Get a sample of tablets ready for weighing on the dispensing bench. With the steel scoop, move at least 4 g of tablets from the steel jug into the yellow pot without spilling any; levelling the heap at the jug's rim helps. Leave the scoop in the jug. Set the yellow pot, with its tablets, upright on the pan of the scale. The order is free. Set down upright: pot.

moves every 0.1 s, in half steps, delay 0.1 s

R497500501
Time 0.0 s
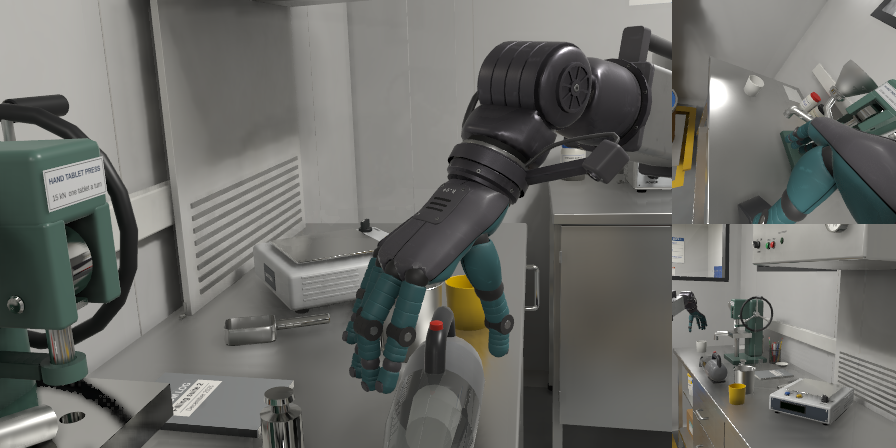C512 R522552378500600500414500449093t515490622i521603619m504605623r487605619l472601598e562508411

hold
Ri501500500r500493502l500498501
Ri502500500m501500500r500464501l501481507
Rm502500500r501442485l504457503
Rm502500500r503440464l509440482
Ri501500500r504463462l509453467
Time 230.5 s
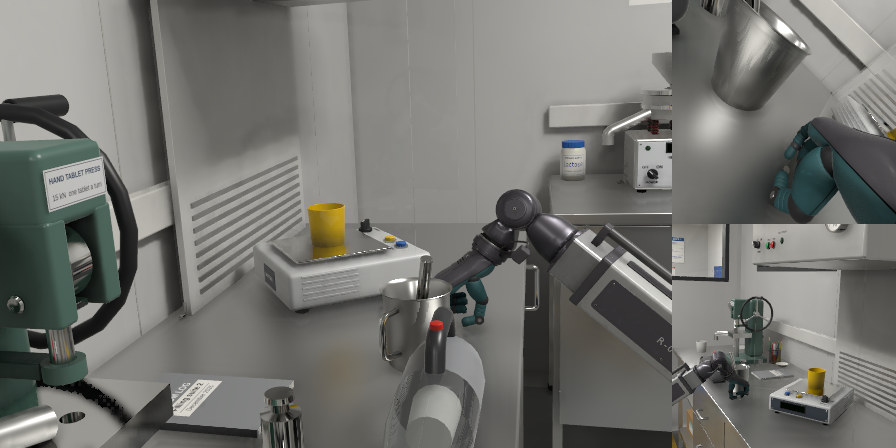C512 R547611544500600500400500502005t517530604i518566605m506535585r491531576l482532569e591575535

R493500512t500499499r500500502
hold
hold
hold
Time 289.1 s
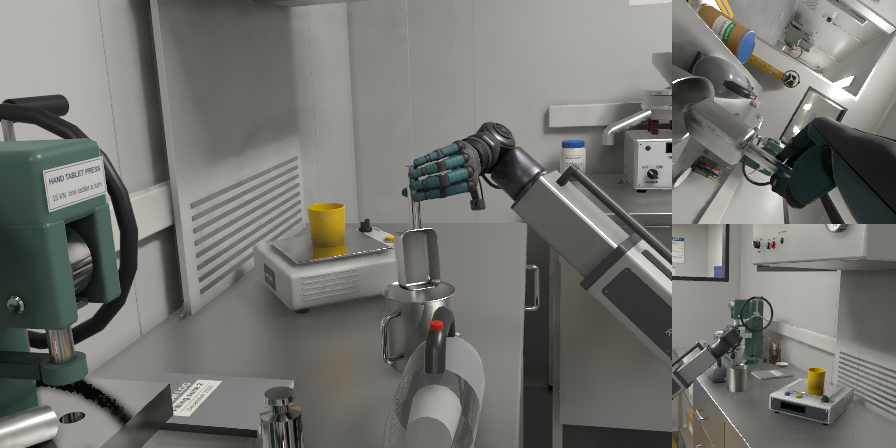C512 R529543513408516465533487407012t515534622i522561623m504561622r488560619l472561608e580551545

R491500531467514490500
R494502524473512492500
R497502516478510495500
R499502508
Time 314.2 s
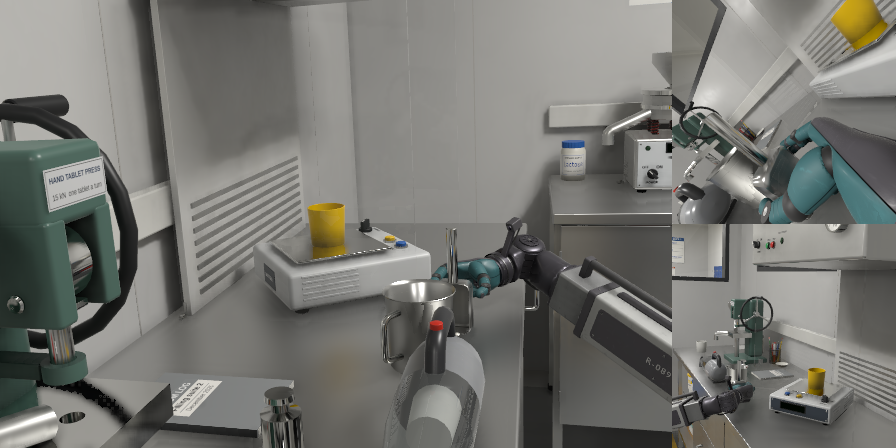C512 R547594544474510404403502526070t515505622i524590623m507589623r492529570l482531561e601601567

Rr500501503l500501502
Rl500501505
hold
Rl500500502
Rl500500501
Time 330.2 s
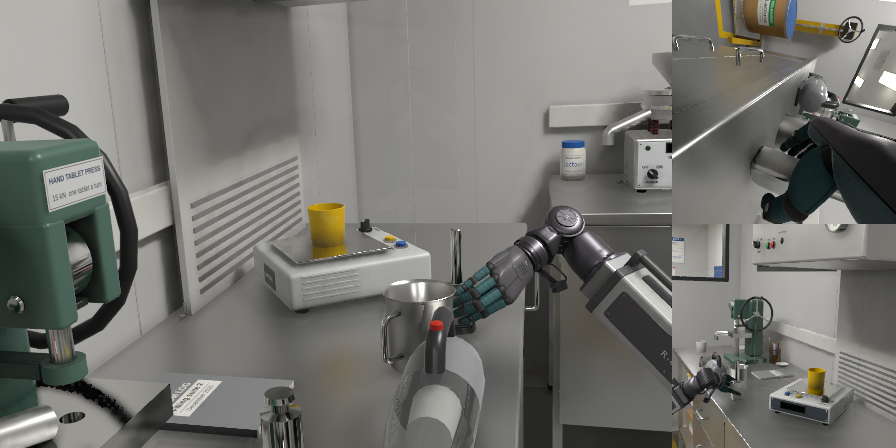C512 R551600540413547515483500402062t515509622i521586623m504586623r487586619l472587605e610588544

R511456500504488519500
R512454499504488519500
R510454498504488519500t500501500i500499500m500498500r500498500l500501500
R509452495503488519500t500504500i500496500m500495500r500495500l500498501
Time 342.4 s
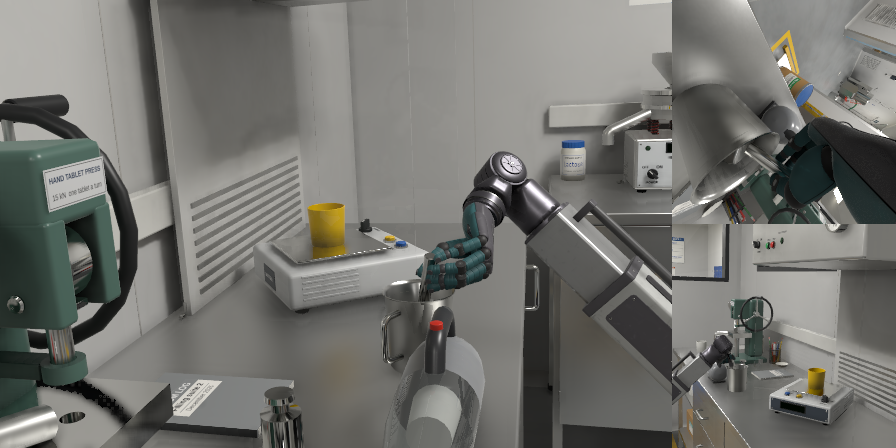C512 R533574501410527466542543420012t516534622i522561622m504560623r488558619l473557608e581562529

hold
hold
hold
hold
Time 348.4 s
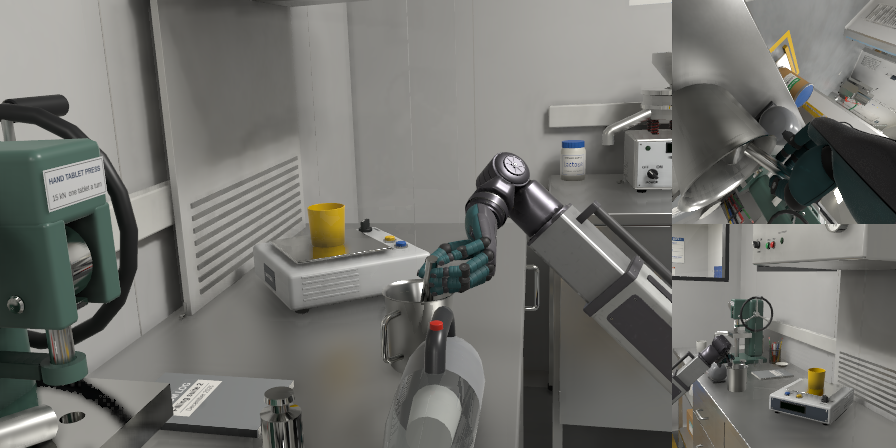C512 R533574499410527466542543421018t515531622i522564623m504563623r488561619l473560608e582562527

R514498502498502499500t500496500i500506500m500505500r499507500l500510500
R527496508497502497500t500494501i500508501m500507500r499508500l500511500
R533496510497504497500t500491501i500510501m500509500r499510500l500511499
R531500514497504497500t500490500i499511500m500510500r500511500l500511499
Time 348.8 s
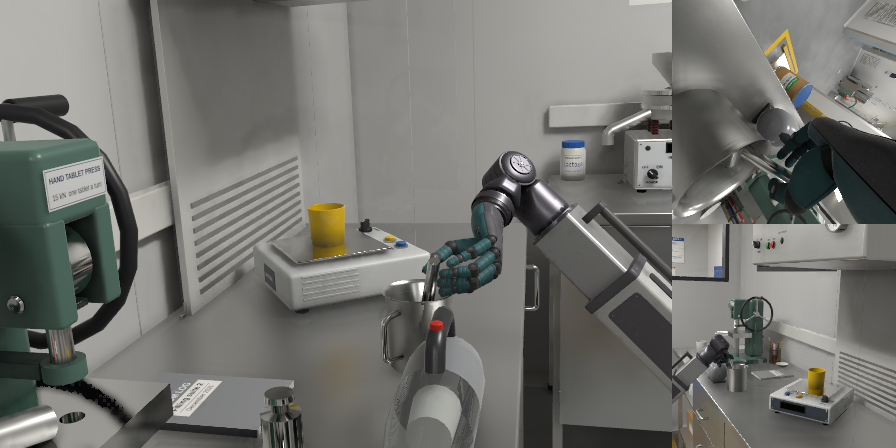C512 R536573499410527467542542420029t515526622i522571623m504569623r488569619l473570608e585562528

R530504516495506496500t500489500i499511500m500511500r500511500l500511498
R528506517495506496500t500489500i500511499m500511500r500511500l500510498
R523510517495506496500t500488500i500511499m500511500r500511500l500509497
R521514518495506496500t500489500i500510498m500511500r500511500l500508497
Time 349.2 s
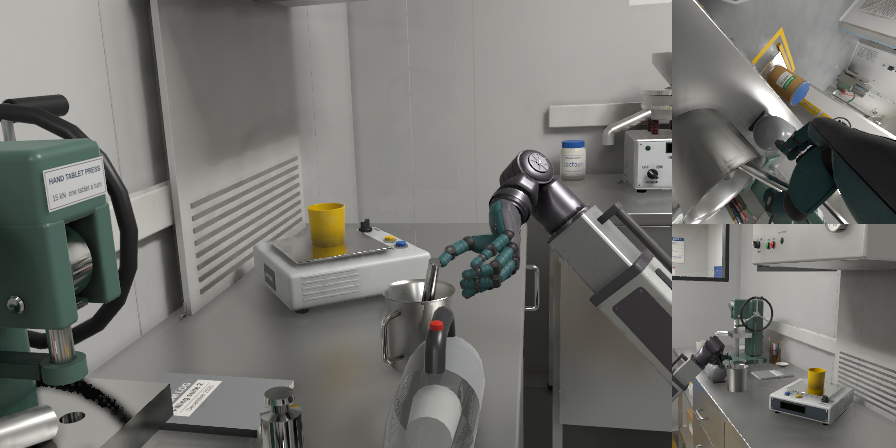C512 R543574503409529470540539417056t515513622i521586623m504583623r487583619l473584606e592563530

R518516519493508495500t500489500i500510498m500511500r500509500l500508497
R516518518493508495500t500489500i500510498m500511500r500511500l500508497
R512520516493508495500t500489500i500508498m500511500l499507496
R509522515493508495500t500491500m500508500r500506501l499507496
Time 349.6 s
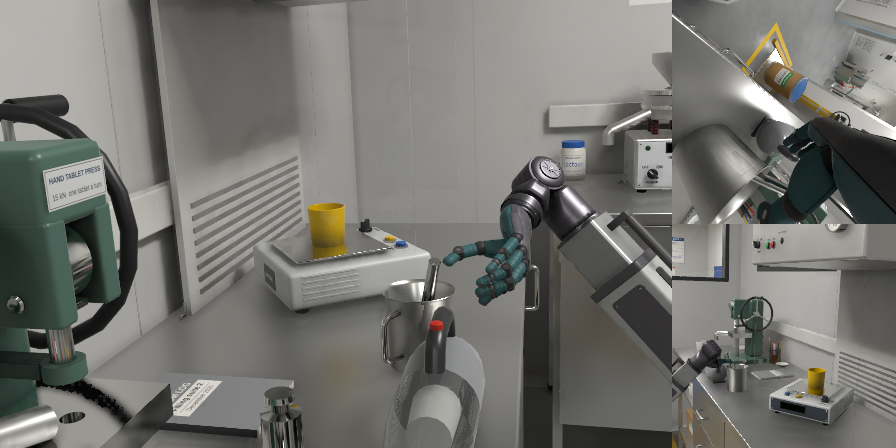C512 R548577507408530473536534413084t515499622i521599621m504597623r487596620l473595602e597567533

R504524515493508495500
R503526512493510495500r500502500
R500528511494510493500r500503499
R497528507494508493500
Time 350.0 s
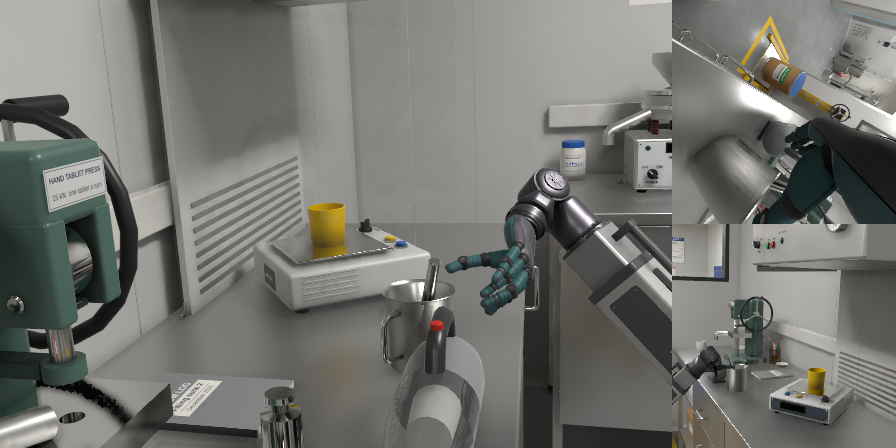C512 R549582511408532478532528409093t515490622i521603619m504604623r487603620l472602598e600572534

R493528506493508495500
R491530505493508495500
R486530502493508495500
R482530501495508496500
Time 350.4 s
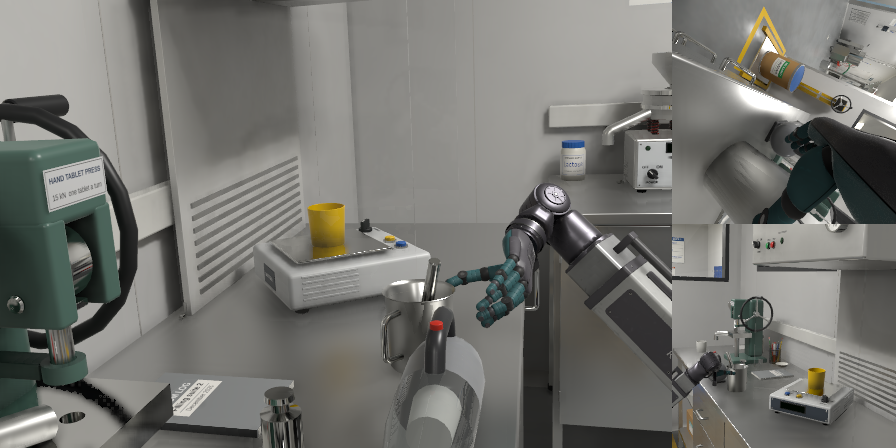C512 R549587512408534481528523407093t515490622i521603619m504604623r487605619l472602598e600578535

R481530498495506496500
R477528497497504497500
R475526493497504497500
R473526492
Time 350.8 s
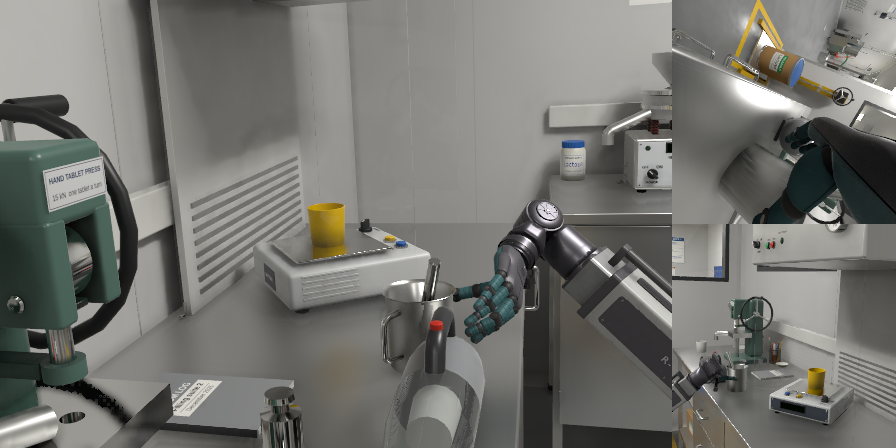C512 R544595513408537484524518404093t515490622i521603619m504604623r487605619l472602598e598583534

R471526492498502499500
R473520492498502499500
R483512495
R493504497
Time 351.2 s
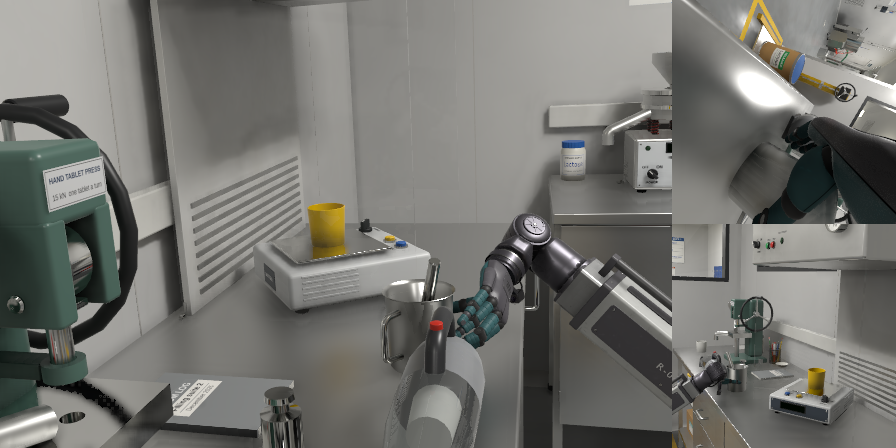C512 R539600511408537485522516404093t515490622i521603619m504604623r487605619l472602598e593588533

hold
hold
hold
hold
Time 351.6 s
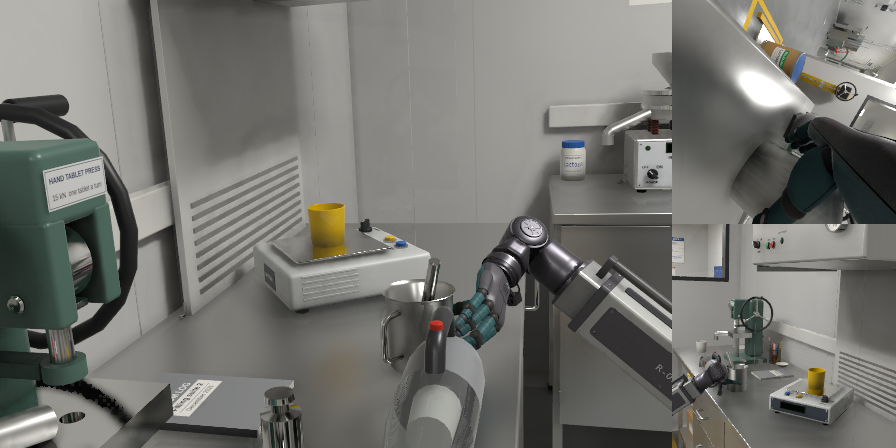C512 R538600511408538485522516404093t515490622i521603619m504604623r487605619l472602598e593588532

hold
hold
R493502501
R486502502
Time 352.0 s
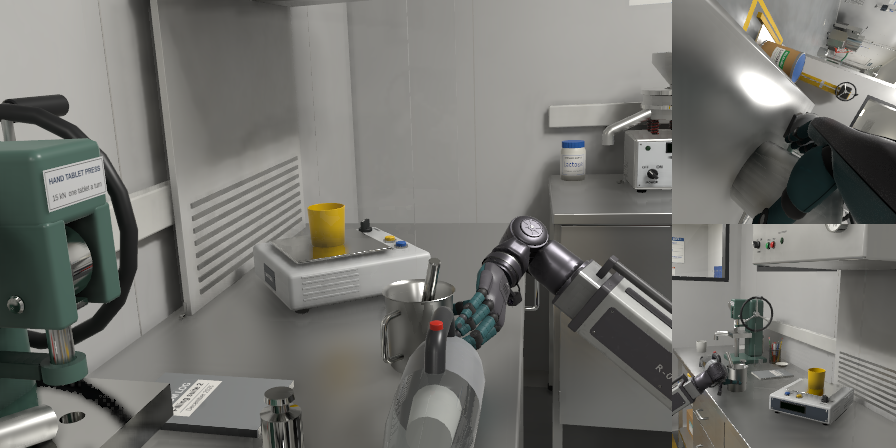C512 R538600511408538485522516404093t515490622i521603619m504604623r487605619l472602598e593588532

R482502501
R484500502
R484500506
R485500513
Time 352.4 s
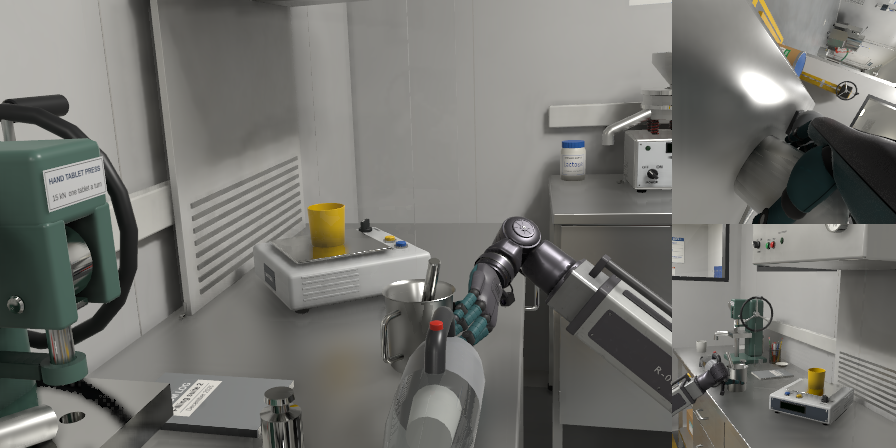C512 R535600512409538485522516404093t515490622i521603619m504605623r487605619l472602598e590588533

R486500516
R488500517
R488500517
R486500518
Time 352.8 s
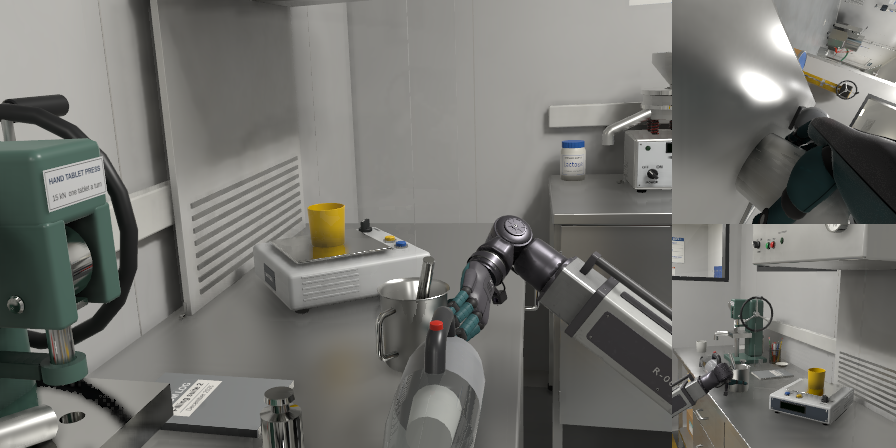C512 R532600515409538485522516404093t515490622i521603619m504606623r487605619l472602598e588588536

R486500518m501499500
R488502517
R488502517
R487500514
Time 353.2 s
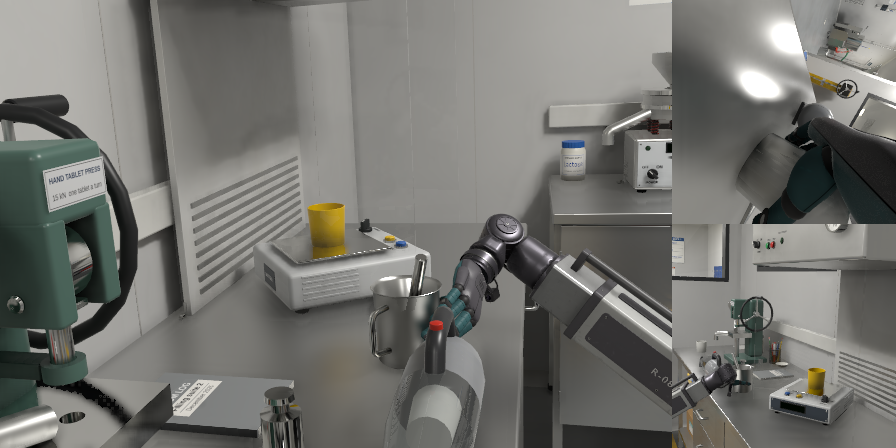C512 R530601519408537485522516404093t515490622i521604619m504606623r487606619l472602598e585587540

R491500509
hold
R498500499
Rm500498500
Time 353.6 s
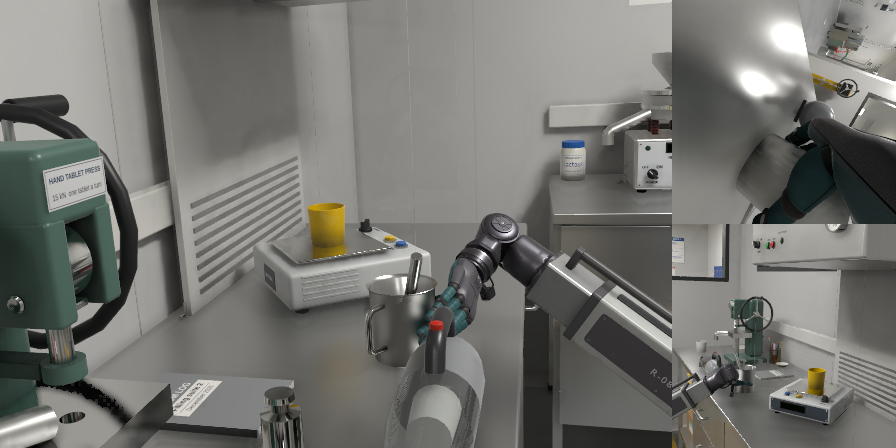C512 R529601521409538485522516404093t515490622i521604619m504606623r487606619l472602598e584587542

hold
Rm499498500
hold
hold
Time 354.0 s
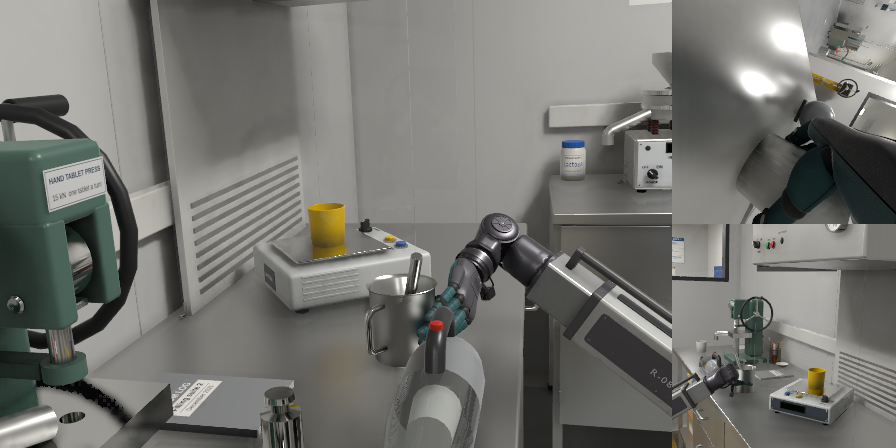C512 R528601521409538485522516404093t515490622i521604619m504605623r487606619l472602598e584587541

R512498499
R524496500
R532494501m500499500
R535490505m500501500
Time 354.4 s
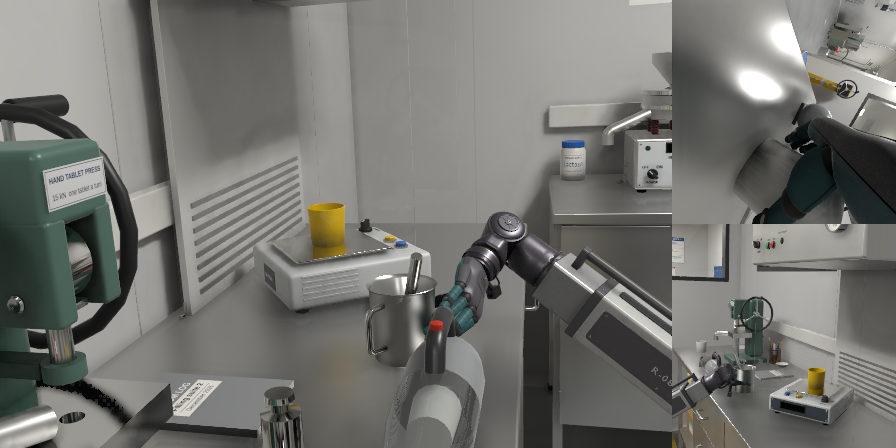C512 R532600521408538485522516404093t515490622i521603619m504604623r487606619l472602598e586587541

R547476508
R558460513
R557446514
R548434515
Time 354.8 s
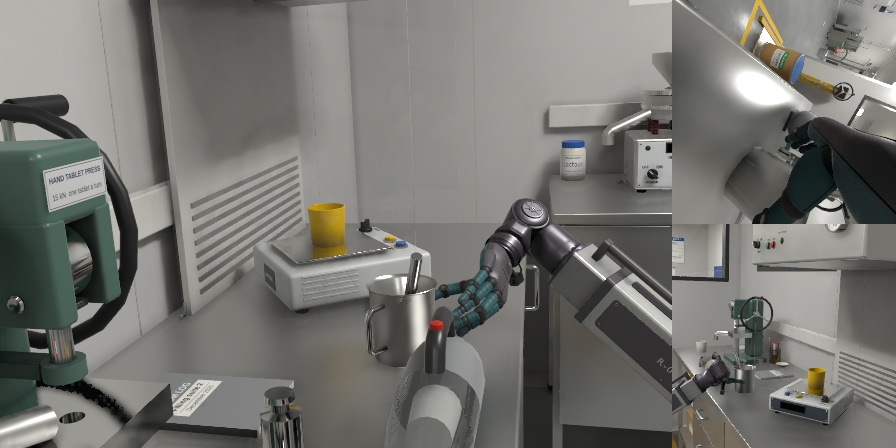C512 R543594523408537486522516404093t515490622i521603619m504605623r487606619l472602598e595583543

R536424512
R527422508
R520432504500500500500
R512448503
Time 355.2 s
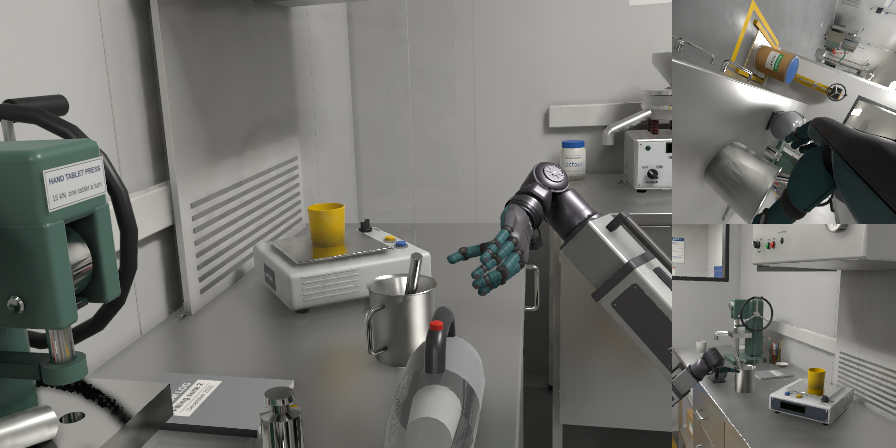C512 R550580525409538486522516404093t515490622i521603619m504605623r487606619l472602598e602570545

R504470502
hold
hold
hold
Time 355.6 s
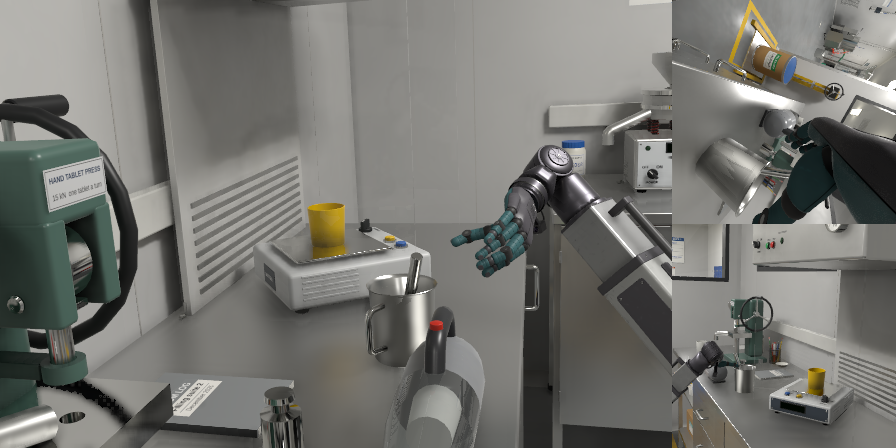C512 R552573526409538486522516404093t515490622i521603619m504605623r487606619l472602598e603564546

hold
hold
hold
hold
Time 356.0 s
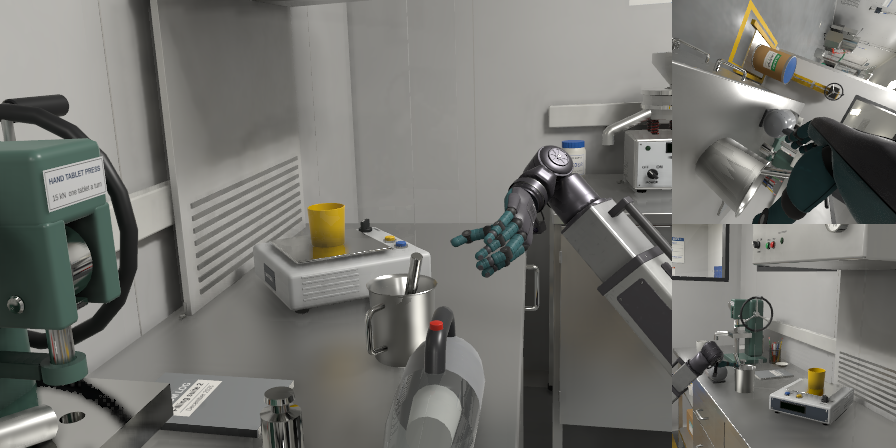C512 R552573526408538486522516404093t515490622i521603619m504605623r487606619l472602598e603564546

hold
hold
hold
hold
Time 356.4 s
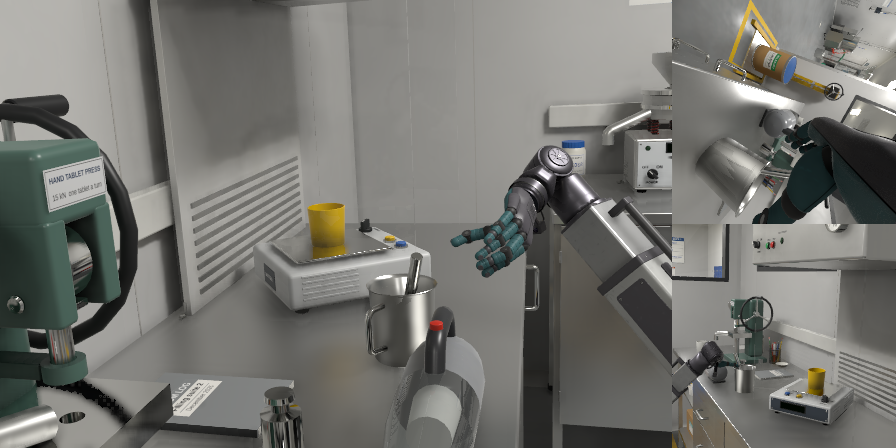C512 R552573526408538486522516404093t515490622i521603619m504605623r487606619l472602598e603564546

hold
hold
hold
hold
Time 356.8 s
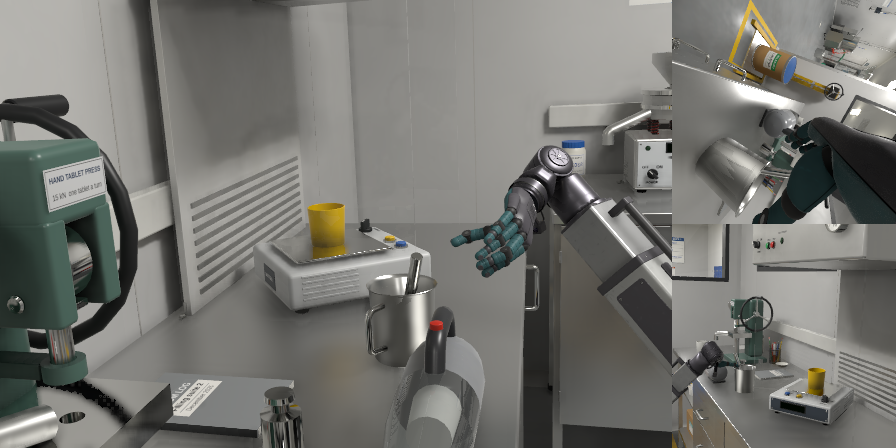C512 R552573526408538486522516404093t515490622i521603619m504605623r487606619l472602598e603564546

hold
hold
hold
hold
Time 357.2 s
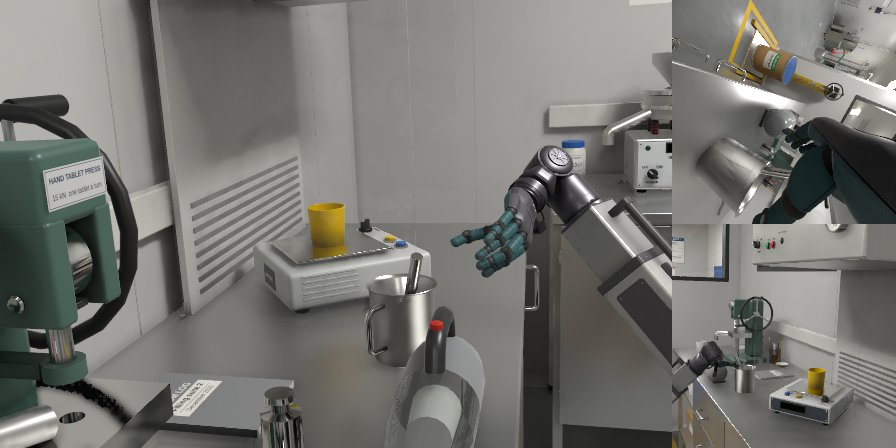C512 R552573526408538486522516404093t515490622i521603619m504605623r487606619l472602598e603564546

done
